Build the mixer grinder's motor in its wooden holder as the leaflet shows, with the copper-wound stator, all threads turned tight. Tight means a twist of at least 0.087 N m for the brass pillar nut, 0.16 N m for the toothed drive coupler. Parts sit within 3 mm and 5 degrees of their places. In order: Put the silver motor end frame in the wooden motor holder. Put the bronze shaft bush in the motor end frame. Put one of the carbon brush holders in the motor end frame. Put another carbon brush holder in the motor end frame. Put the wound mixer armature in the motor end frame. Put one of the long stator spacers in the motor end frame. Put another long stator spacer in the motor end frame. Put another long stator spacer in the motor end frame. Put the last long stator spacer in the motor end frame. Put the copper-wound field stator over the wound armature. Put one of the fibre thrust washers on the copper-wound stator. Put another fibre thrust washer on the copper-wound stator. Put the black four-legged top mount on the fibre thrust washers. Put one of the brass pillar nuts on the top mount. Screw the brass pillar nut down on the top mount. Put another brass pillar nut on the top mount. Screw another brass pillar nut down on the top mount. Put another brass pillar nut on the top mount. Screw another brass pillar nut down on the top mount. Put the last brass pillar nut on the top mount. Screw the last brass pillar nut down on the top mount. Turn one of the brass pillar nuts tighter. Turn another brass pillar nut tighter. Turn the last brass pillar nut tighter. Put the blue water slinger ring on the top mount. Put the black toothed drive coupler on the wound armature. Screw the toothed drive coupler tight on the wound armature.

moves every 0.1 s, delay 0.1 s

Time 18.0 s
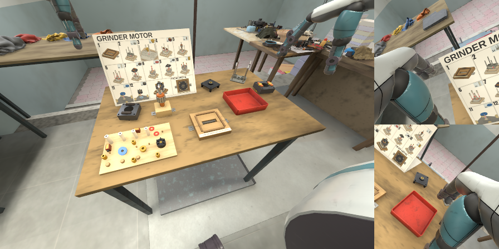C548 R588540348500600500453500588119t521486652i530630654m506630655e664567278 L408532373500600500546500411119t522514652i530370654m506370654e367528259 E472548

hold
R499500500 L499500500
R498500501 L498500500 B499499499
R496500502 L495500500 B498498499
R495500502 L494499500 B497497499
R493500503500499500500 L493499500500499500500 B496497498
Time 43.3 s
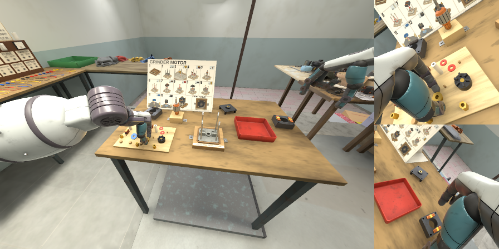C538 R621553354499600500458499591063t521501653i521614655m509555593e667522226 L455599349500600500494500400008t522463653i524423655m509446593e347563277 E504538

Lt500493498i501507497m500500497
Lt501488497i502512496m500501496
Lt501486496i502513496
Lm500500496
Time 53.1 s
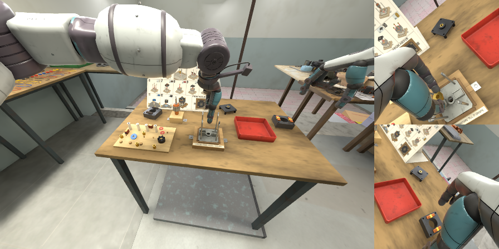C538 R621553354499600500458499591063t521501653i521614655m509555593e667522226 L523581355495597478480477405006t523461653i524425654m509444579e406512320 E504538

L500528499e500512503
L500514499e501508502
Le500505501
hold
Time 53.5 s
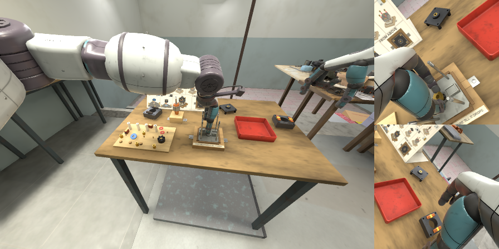C538 R621553354499600500458499591063t521501653i521614655m509555593e667521226 L523591355495597478480477405006t523461653i524425654m509444579e406515321 E504538

hold
hold
L501502501t501486496
L502505501
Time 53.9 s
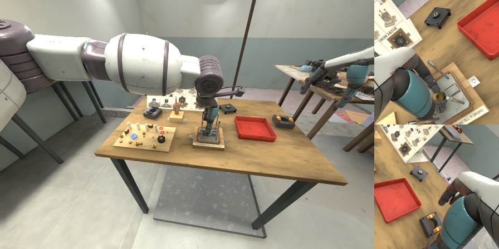C538 R621552354499600500458499591063t521501653i521614655m509555593e667521226 L523591355495597478480477405006t522461653i524425654m509444579e406515321 E504538

L502506501
L501505501
hold
L500501500
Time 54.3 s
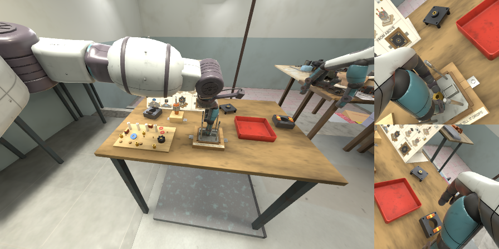C538 R621552354499600500458499591063t521501653i521614655m509555593e667521226 L524593355495597478480477405006t521461653i524425654m509444579e407516321 E504538

L501501502
L501501503
L500501503
L500502502
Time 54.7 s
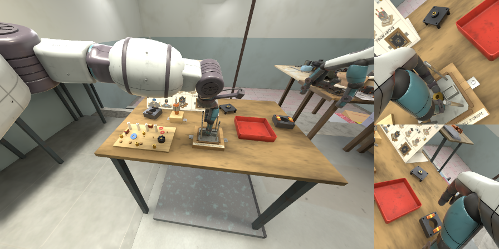C538 R621552354499600500458499591063t521501653i521614655m509555593e667521226 L524593356495597478480477405006t521461653i524425654m509444579e407517322 E504538

L500502500503500499500
L499502499506500499500
L499501498508500499500
L500501498508500498500e497497498
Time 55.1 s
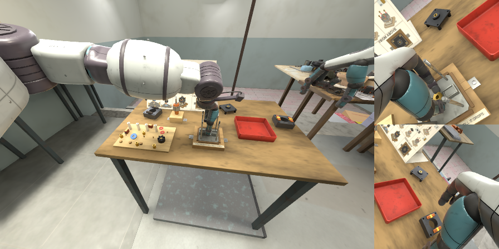C538 R621552354499600500458499591063t521501653i521614655m509555593e667521226 L524594356496599484479484403006t521462653i524425654m509444579e406517321 E504538

L500502498508500498500
L499501498508500498500
L499502498508500499500
L499502498508500499500
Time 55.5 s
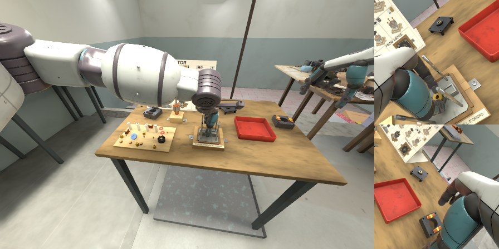C538 R621553354499600500458499591063t521501653i521614655m509555593e667521226 L524594355499600496479496402006t521462653i524425654m509444579e404516321 E504538

L500501498t503485496i502511497
hold
hold
hold
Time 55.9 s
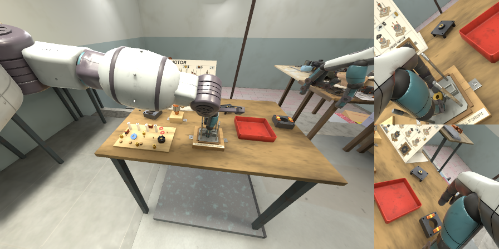C538 R621553354499600500458499591063t521501653i521614655m509555593e667521226 L524595355500600500479500402006t522461653i524425655m509444579e404517321 E504538

L500501500
L500502500t502489497i501509498
Lt500496499i500503499
Lt500501500i500500499
Li500499500
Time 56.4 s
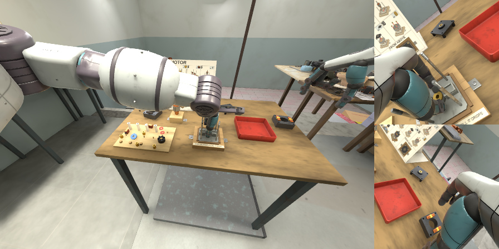C538 R621553354499600500458499591063t521501653i521614655m509555593e667521226 L524595355500600500479500402007t521461653i524424655m509444579e404517321 E504538

Lt500501500
Lt500501500i500499500
Lt501503500i500497500
Lt500506500i499493500m500501504
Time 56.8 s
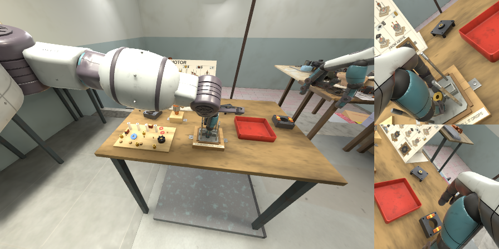C538 R621553354499600500458499591063t521501653i521614655m509555593e667521226 L524595355499600500479500402010t521463653i524422655m509444579e404517321 E504538

Lt500505500m500500507
Lt500503500i499494500m500500507
Li499496500m500500508
Lt500499500m500499504
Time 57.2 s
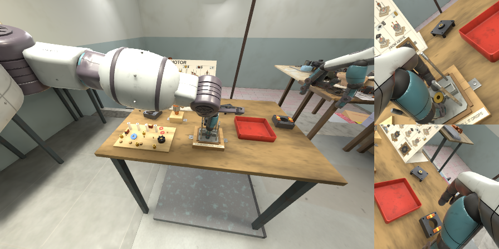C538 R621553354499600500458499591063t521501653i521614655m509555593e667521226 L524595355500600500479500402018t521468653i523416655m509445585e404517321 E504538

Li499500500m500500503
Li500501500m500500503
Li500502500
hold
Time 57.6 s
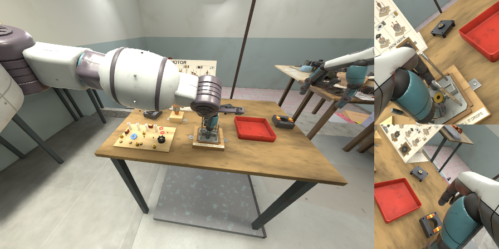C538 R621553354499600500458499591063t521501653i521614655m509555593e667521226 L524595355500600500479500402017t521468653i523415655m509445591e404517321 E504538

Li500502500m499501502
L500499500
L500494500e499492498
Re500498499 L500486500
L500472500
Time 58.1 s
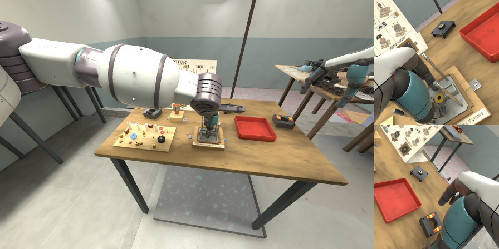C538 R621553354499600500458499591063t521501653i521614655m509555593e667521226 L524592354499600500479500402016t521468653i523416655m508446593e404514320 E504538

L500458500
L499455499
L500455501e497478492
L501466501e498483494
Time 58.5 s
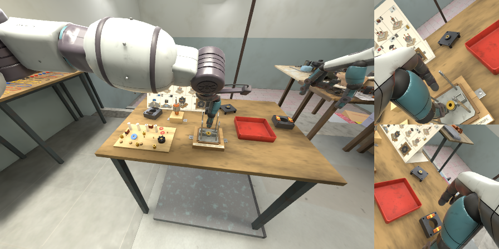C538 R621553354499600500458499591063t521501653i521614655m509555593e667521226 L524575355500600500479500402016t521468653i523417655m508446593e403506317 E504538

L501478500e500488496
L500490500
hold
L500501500
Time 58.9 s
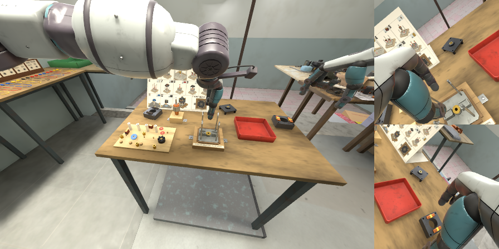C538 R621553354499600500458499591063t521501653i521614655m509555593e667521226 L524569355499600500479500402016t521468653i523416655m508446593e402503316 E504538

hold
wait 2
Lt500502500i500497501m500500501
Lt500511502i500487502m500499511
Lt500527502i504471502m499484540
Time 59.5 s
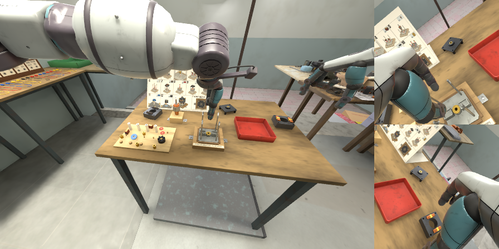C538 R621553354499600500458499591063t521501653i521614655m509555593e667521226 L524569355499600500479500402017t521468653i523415655m508446593e403503316 E504538

Lt500539499i509462499m498449557
Lt501532498i507472498m500435549
Lt500523496i507482497m502446522
Li504492498m502466504
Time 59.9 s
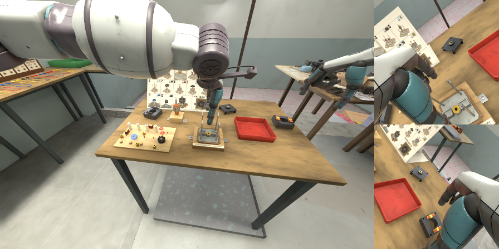C538 R621553354499600500458499591063t521501653i521614655m509555593e667521226 L524569355499600500479500402092t521503654i530378656m507404651e403503316 E504538

hold
hold
hold
hold
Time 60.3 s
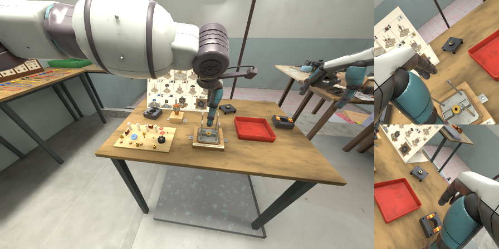C538 R621553354499600500458499591063t521501653i521614655m509555593e667521226 L524569355499600500479500402119t521514652i534370654m509370655e403503316 E504538

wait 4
L500494500500499500500t500492502i500503501m501502500
L498487500500498500500t500488502i500506501m501506500
L492482502500495500500t500486502i500509501m500509500
L483483504500491500500t500487500i500510500m500510500
L470493507500485500500t500490500i500510500m500511500e486493491
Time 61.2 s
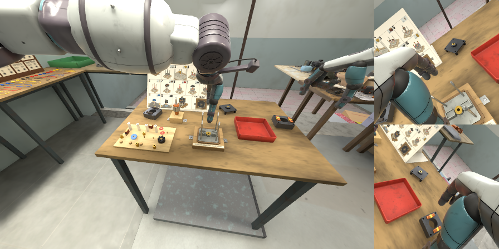C538 R621553354499600500458499591063t521501653i521614655m509555593e667521226 L521564355500600500484500401103t521501654i534379655m509377655e401501314 E504538

L460505510500480500500t500491500i500510500m500511500e483497491
L454513512500475500500t500491500i500510500m500511500e483500492
L452514512500471500500t500490500i500510500m500511500e487502494
L452515512500467501500t500491500i500510500m500511500e492503497
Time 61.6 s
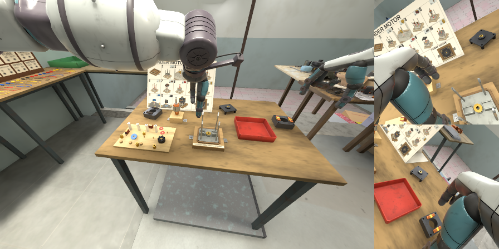C538 R621553354499600500458499591063t521501653i521614655m509555593e667521226 L505566359501600500516500401078t521490654i533391655m509391655e394500311 E504538

L452515512500466501500t500491500i500510500m500511500e493504498
L452515512500465501500t500492500i500511500m500511500e495504499
L452515512500465502500t500492500i500511500m500512500e495506500
L451515512500466502500t500491500i500511500m500512500e495508500
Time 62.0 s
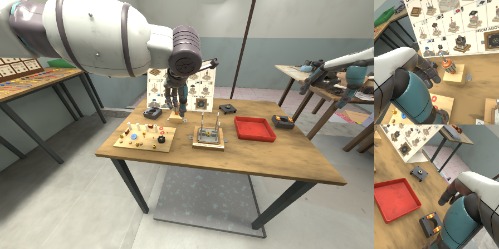C538 R621553354499600500458499591063t521501653i521614655m509555593e667521226 L484572364501600501561500421054t521479654i533404655m509405655e390503310 E504538

L451515512499467501500t500491500i500511500m500511500e492510499
L451515512499469501500t500490500i500507500m500506500e490510498
L453517512500472501500t500496499i500506499m500504499e489512498
L461522510500477501500t500499499i500502499e491509498
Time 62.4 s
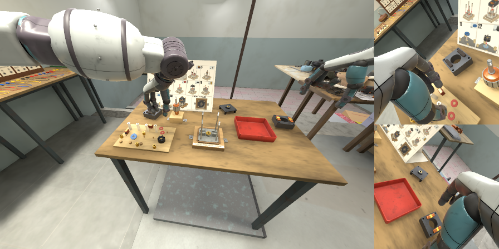C538 R621553354499600500458499591063t521501653i521614655m509555593e667521226 L464578369501600500590499456032t521468654i533416655m509416655e385507308 E504538

L471527507500483501500t500497499i500504499m500504499e498501499
L484524504500490502500t500500501i500501500m500501500e502499501
L494517501500495501500t500499500i500499500e504502503
L499509501t500494499i500502500m500502500
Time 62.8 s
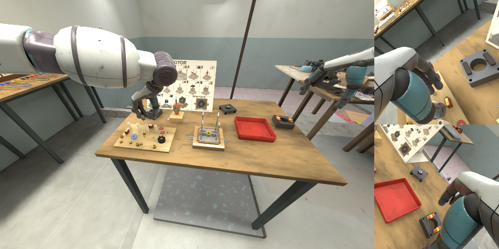C538 R621553354499600500458499591063t521501653i521614655m509555593e667521226 L453588372500600501597500477027t521467653i533419654m509419654e384508308 E504538

Lt500499499i500499500m500499500
L500500500t500500501
Lt500502501
L500501500
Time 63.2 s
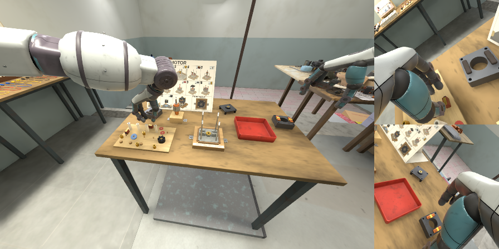C538 R621553354499600500458499591063t521501653i521614655m509555593e667521226 L453589372500600501597500478027t521466653i533418654m509418654e385509309 E504538

L500506501
L500511501
L500517501499499501500
L500520502
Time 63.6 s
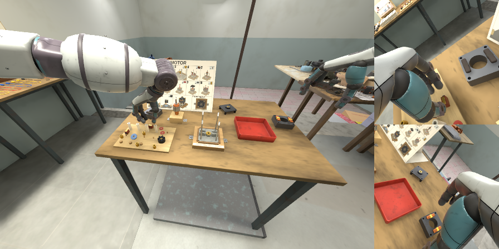C538 R621553354499600500458499591063t521501653i521614655m509555593e667521226 L453592372500600501597500478027t521466653i533418654m509418654e385510309 E504538

L500518501
L500513500e502503502
L500506500
hold
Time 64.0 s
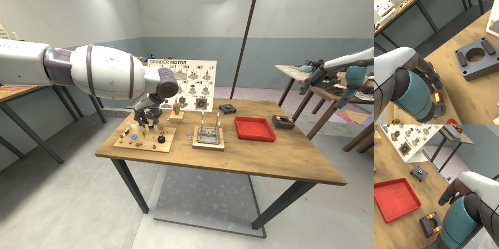C538 R621553354499600500458499591063t521501653i521614655m509555593e667521226 L453599373499600500598501478027t521466653i533418654m509418654e386513311 E504538

hold
Lt500496499i500502500m500503500
Lt500494499i500504500m500504500
Lt500495500m500504500
Li500504500m500505500
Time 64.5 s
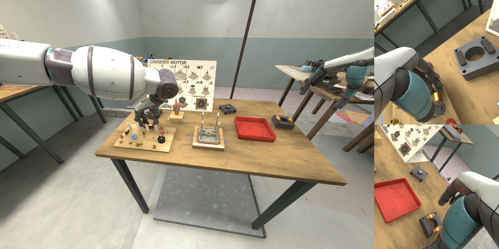C538 R621553354499600500458499591063t521501653i521614655m509555593e667521226 L453599373499600500598501478021t521462653i534421654m509421654e386513311 E504538

Lt500501500i500504500m500505500
Lt500502500i500504500m500499500
Li500504500m500498500
Li500504500
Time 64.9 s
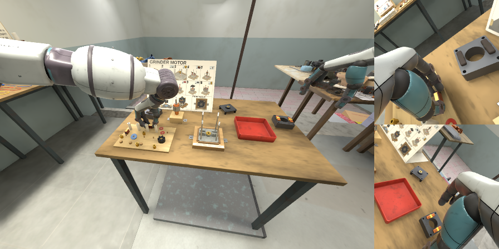C538 R621553354499600500458499591063t521501653i521614655m509555593e667521226 L453599373499600500598501478019t521463653i534425654m509423655e386513311 E504538

Li500505500
Lt500496499i500500499m500502499
Lt500495499
Li499500499m500503499
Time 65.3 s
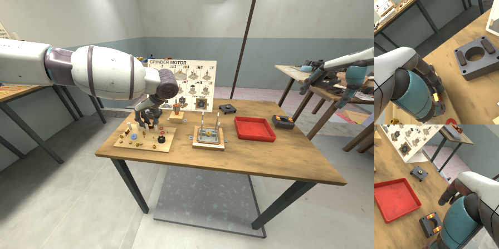C538 R621553354499600500458499591063t521501653i521614655m509555593e667521226 L453599373499600500598501479018t521463653i534427654m509422654e386513311 E504538

hold
Li499503500
hold
hold
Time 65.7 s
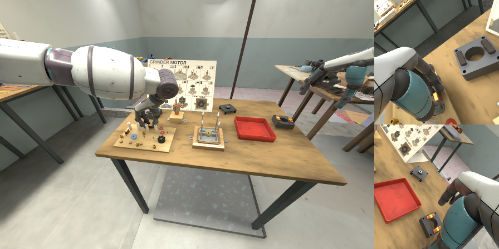C538 R621553354499600500458499591063t521501653i521614655m509555593e667521226 L453599373499600500598501479017t521462653i533426654m509422654e386513311 E504538

L500493500t500496499i500501499
L501483500
L504468502
L508457505499500500500e507478497
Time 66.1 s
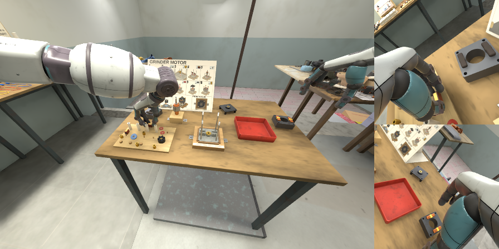C538 R621553354499600500458499591063t521501653i521614655m509555593e667521226 L453596373499600500598501479017t521462653i533426654m509423654e386512310 E504538

L515452510
L523453516498499501500
L531460521e538481512
L536466525498499501500e549472511
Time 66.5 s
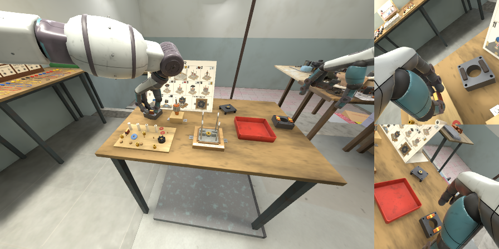C538 R621553354499600500458499591063t521501653i521614655m509555593e667521226 L461575378499600498598501479017t521461653i534426654m509422654e396501313 E504538

L539470526498498501500t501495499i500502500m500503499e554474511
L541470526499498501500e553483511
L541471525499499501500e554492513
L541472523498499501500e554492509
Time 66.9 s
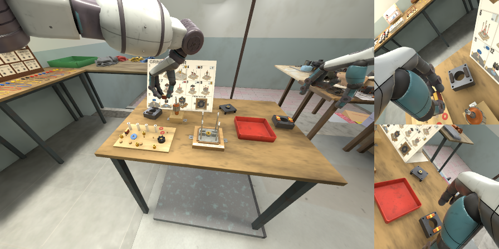C538 R621553354499600500458499591063t521501653i521614655m509555593e667521226 L477561388498600495598501482016t521461653i534426654m509423654e419493317 E504538

L543470518498499501500t500495499e560482502
L544467511499499502500e559482498
L544464501499498502500e554484495
L542465493499498501500e551478489
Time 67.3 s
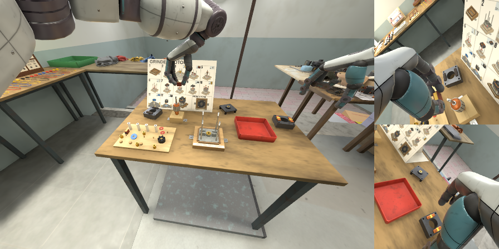C538 R621553354499600500458499591063t521501653i521614655m509555593e667521226 L495548395496600491599503484016t521461653i534426654m509423654e443487317 E504538

L538466484499498501500e548469481
L535466476498499502500e544465474
L532467468498499502500e538465472
L530469463498498501500e532464469
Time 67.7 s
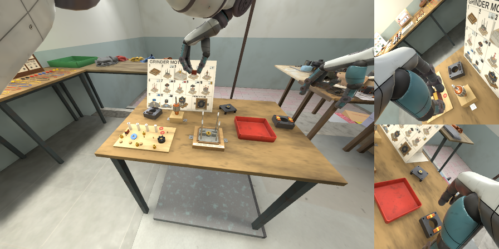C538 R621553354499600500458499591063t521501653i521614655m509555593e667521226 L511534387494599488599505486016t521461653i534426654m509423654e462473308 E504538

L525474463498498501500t500496499e526469470
L515484477t500495499i499503499e516481481
L505495492e505495494
hold
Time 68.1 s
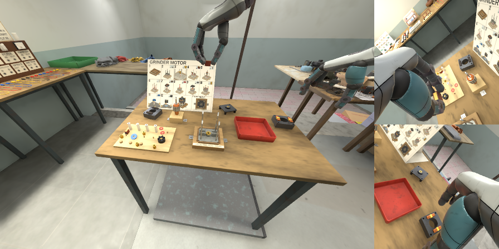C538 R621553354499600500458499591063t521501653i521614655m509555593e666521226 L520525375493599487599506488016t521461653i534426654m509423654e469465300 E504538

Lt500497500i500501500m500502500
hold
L500500499t501497499
L502505496
